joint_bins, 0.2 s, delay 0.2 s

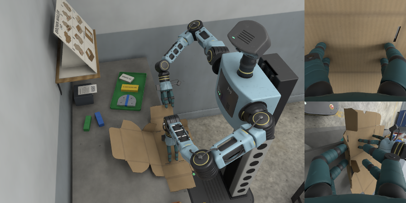R joints 7 90 -30 127 122 -51 -75, 334 -198 125, -2 70 -71, -1 71 70, 30, tips 19 -24 131, 19 23 131, -19 23 131, -19 -24 131. L joints 71 21 -99 102 69 -79 -5, 373 15 15, 0 0 -100, -1 100 0, 112, tips 19 66 131, 19 -66 131, -19 -66 131, -19 66 131. Torso joints 727. Base. Camera 624 831 1249, -13 -69 -72, -98 20 -1

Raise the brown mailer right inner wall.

145 100 115 133 100 117 159 67 128 128 128 128 128 128 128 128 128 128 128 128 128 128 128 128 128 128 128 231 128 128 128 128 128 128 128 128 128 128 128 128 128 128 128 128
